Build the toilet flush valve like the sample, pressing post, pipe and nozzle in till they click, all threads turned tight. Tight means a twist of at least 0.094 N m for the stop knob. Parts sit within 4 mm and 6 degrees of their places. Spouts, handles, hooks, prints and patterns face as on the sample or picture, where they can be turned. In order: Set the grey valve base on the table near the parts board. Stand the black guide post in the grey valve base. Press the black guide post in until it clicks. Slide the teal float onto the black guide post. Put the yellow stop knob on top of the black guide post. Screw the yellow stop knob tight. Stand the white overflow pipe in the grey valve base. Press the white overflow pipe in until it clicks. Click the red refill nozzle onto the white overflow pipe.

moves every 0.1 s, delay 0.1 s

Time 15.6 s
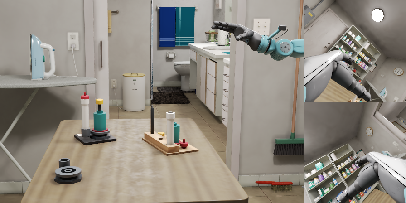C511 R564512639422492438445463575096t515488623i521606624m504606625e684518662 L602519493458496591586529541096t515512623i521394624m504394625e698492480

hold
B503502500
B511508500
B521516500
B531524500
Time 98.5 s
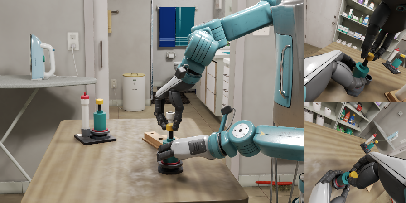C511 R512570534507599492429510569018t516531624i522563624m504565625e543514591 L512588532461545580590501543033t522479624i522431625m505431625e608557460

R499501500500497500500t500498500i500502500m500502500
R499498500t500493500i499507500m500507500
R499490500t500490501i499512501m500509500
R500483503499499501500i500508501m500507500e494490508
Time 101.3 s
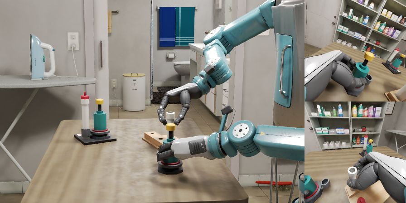C511 R513576574473576441409500541024t516526624i521565625m504565625e561524662 L512588532461545580590501543033t522479624i522431625m505431625e608557460

R499500500t500504500i500495500m500495500
Ri500494500m500495500
Rt500499500i500499500m500495500
R499499500t500502499i499498499m500499499
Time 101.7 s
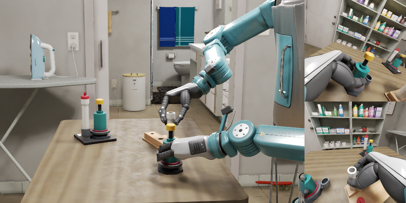C511 R514576574474577442408499540018t515528625i522560626m504560626e561524662 L512588532461545580590501543033t522479624i522431625m505431625e608557460

R499492500t500510498i499494498m500499499
R499484500t501518495i499489496m500497498
R500481500t501516496i500490497
R500483500t502515496i499489496m501495498
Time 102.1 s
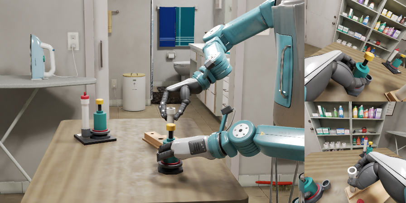C511 R513571574474577442409499540015t515529624i521560626m504559625e561522662 L512588532461545580590501543033t522479624i522431625m505431625e608557460

R499489500
hold
hold
hold
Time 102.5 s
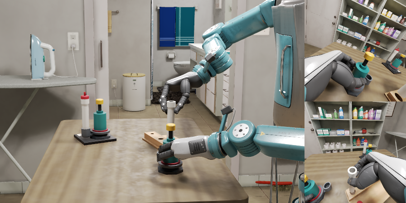C511 R514567574474577442409499540015t515529624i520560625m504559625e560520663 L512588532461545580590501543033t522479624i522431625m505431625e608557460

R497499490498500500500e494501492
R495496478496500501500e488504484
R492493465494500502500e484509474
R490492457493500503500e483513467
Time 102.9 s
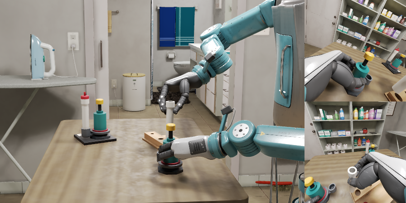C511 R512566568473574439408500540015t515529624i520560625m504559625e558521660 L512588532461545580590501543033t522479624i522431625m505431625e608557460

R490497458493500503500e487515466
R492504465493500503500e493515472
R495507479495500502500t502517495i500488496m500495498
R498509492t502519494i500487496m500494498
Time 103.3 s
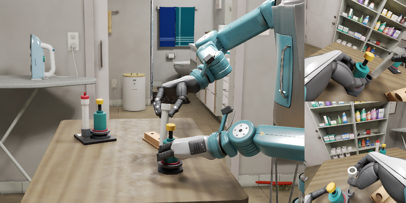C511 R508565551470566432408500540015t515529624i521560625m504559625e552527647 L512588532461545580590501543033t522479624i522431625m505431625e608557460

R499507499499500500500t502520493i500486495
Rt502520494
Rm500494497
hold
